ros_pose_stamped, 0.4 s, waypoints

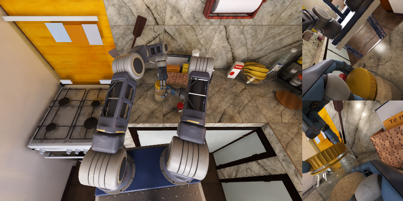R 684 -131 77, -17 97 -18, 98 17 1, 81, tips 13 -12 102, 17 85 106, 3 79 106, -10 80 103. L 677 -131 161, 0 0 -100, 99 10 0, 67, tips 14 2 105, 20 -78 105, 5 -78 105, -9 -36 47. Camera 135 -8 742, 58 -6 -81, -11 -99 0
right_pose: {position: {x: 0.6839, y: -0.1307, z: 0.0766}, orientation: {x: -0.493, y: -0.589, z: -0.414, w: 0.489}}
right_gripper: {position: 0.0806}
right_thumb: {thumb_x: 0.0125, thumb_y: -0.0121, thumb_z: 0.1017}
right_index: {index_x: 0.0169, index_y: 0.0852, index_z: 0.1055}
right_middle: {middle_x: 0.0034, middle_y: 0.0789, middle_z: 0.1056}
right_ring: {ring_x: -0.0104, ring_y: 0.0798, ring_z: 0.1028}
left_pose: {position: {x: 0.6773, y: -0.1312, z: 0.1609}, orientation: {x: -0.670, y: -0.742, z: 0.000, w: 0.000}}
left_gripper: {position: 0.0667}
left_thumb: {thumb_x: 0.0137, thumb_y: 0.0016, thumb_z: 0.1051}
left_index: {index_x: 0.0196, index_y: -0.0777, index_z: 0.1055}
left_middle: {middle_x: 0.0055, middle_y: -0.0777, middle_z: 0.1053}
left_ring: {ring_x: -0.0086, ring_y: -0.0358, ring_z: 0.0468}

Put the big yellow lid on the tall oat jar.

right_pose: {position: {x: 0.6839, y: -0.1301, z: 0.0765}, orientation: {x: -0.493, y: -0.589, z: -0.413, w: 0.490}}
right_gripper: {position: 0.0669}
right_thumb: {thumb_x: 0.0116, thumb_y: -0.0060, thumb_z: 0.1029}
right_index: {index_x: 0.0164, index_y: 0.0781, index_z: 0.1076}
right_middle: {middle_x: 0.0034, middle_y: 0.0712, middle_z: 0.1055}
right_ring: {ring_x: -0.0104, ring_y: 0.0776, ring_z: 0.1030}
left_pose: {position: {x: 0.6761, y: -0.1341, z: 0.1604}, orientation: {x: -0.684, y: -0.729, z: 0.001, w: 0.001}}
left_gripper: {position: 0.0775}
left_thumb: {thumb_x: 0.0138, thumb_y: 0.0084, thumb_z: 0.1044}
left_index: {index_x: 0.0200, index_y: -0.0861, index_z: 0.1051}
left_middle: {middle_x: 0.0057, middle_y: -0.0864, middle_z: 0.1053}
left_ring: {ring_x: -0.0086, ring_y: -0.0353, ring_z: 0.0483}
